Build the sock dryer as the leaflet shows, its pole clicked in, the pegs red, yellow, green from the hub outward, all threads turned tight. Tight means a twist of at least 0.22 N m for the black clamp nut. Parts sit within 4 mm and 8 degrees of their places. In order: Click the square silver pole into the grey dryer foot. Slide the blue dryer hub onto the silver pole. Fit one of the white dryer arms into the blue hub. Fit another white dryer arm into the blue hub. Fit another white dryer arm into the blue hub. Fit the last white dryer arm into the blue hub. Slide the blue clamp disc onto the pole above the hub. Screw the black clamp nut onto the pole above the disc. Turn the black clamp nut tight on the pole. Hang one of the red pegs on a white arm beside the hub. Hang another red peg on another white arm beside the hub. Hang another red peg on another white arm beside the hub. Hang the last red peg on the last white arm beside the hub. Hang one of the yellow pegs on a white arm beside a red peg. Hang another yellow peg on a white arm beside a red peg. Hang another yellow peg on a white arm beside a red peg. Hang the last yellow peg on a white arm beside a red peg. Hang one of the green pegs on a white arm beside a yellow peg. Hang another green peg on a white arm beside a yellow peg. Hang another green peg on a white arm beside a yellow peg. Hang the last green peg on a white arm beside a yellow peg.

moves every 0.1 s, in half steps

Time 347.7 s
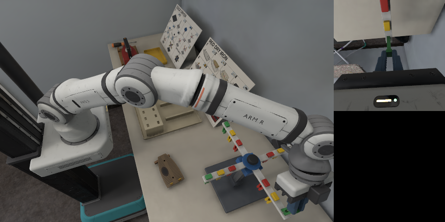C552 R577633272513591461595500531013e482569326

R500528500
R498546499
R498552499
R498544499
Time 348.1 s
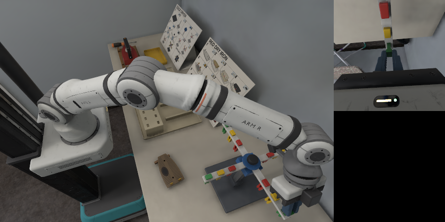C552 R577642272513591461595500531013e483571325

R500528500
R500512500
hold
hold
hold
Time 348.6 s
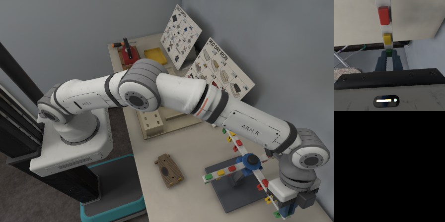C552 R577645272513591461595500531013e484572325

R500500500500500500510
R500500500500500500509
hold
hold
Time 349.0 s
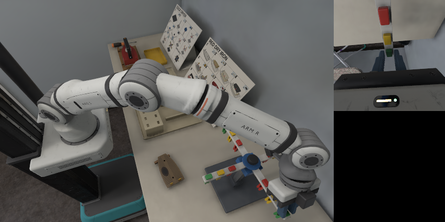C552 R577646272513591461595500531022e484572325

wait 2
R497482501
R493466508501504498506
R476458534502512494500
R453462562503520491500
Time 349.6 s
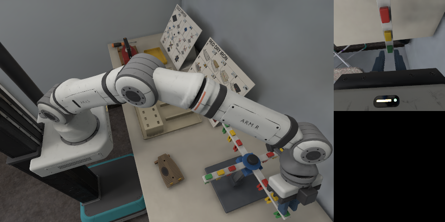C552 R576641273513591461596499529022e482567327

R434470589505528485500
R422480604508534484500
R418488610510536484500
R420490610510536484500
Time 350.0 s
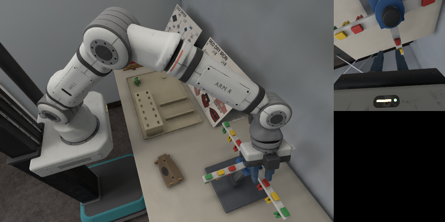C552 R561636294515591462599486506028e469548338

R420490612510536482500
R418490611510536484500
R420494612510536484500
R421498613510536484500
